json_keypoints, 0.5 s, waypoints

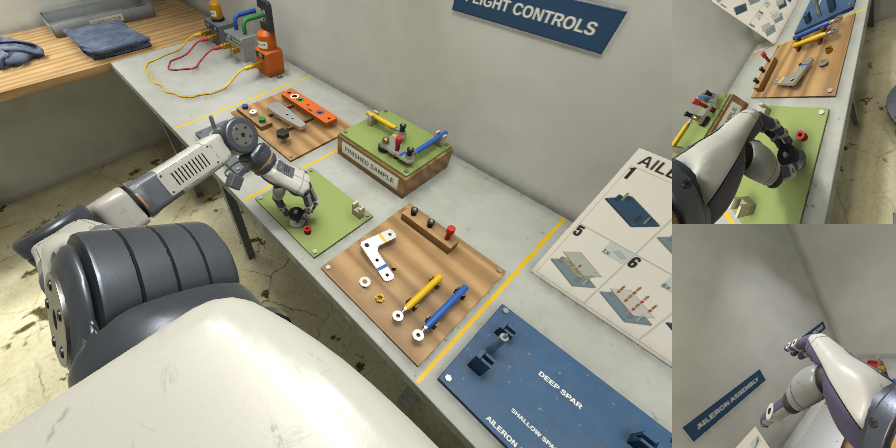R 478 -427 529, 94 20 -26, 29 -89 36, 96, tips 15 -12 123, 21 106 124, 4 106 125, -13 107 122, -28 104 102. L 362 506 42, 0 -1 -100, -71 70 -1, 28, tips 16 -23 124, 24 -65 125, 6 -67 125, -10 -43 56, -22 -42 51. Base. Head 49 50. Camera 100 58 606, 42 49 -77, 76 -65 0
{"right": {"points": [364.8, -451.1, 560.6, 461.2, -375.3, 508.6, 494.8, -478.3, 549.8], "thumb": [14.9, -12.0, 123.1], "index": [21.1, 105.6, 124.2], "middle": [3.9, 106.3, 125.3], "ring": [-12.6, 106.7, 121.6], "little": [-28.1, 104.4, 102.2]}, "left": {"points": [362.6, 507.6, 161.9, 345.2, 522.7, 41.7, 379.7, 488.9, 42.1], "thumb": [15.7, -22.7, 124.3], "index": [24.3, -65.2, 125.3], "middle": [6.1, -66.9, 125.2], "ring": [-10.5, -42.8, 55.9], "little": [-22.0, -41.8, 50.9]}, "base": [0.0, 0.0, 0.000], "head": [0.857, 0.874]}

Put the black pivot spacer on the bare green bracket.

{"right": {"points": [364.7, -450.8, 560.5, 461.1, -374.9, 508.5, 494.7, -478.0, 549.6]}, "left": {"points": [362.6, 507.1, 148.2, 350.3, 517.7, 28.1, 374.4, 494.0, 28.3], "thumb": [16.8, -35.3, 121.4], "index": [23.4, -59.5, 123.8], "middle": [6.0, -61.0, 123.2], "ring": [-10.7, -43.2, 55.7], "little": [-21.6, -41.8, 50.9]}, "base": [0.1, 0.2, -0.001], "head": [0.845, 0.873]}
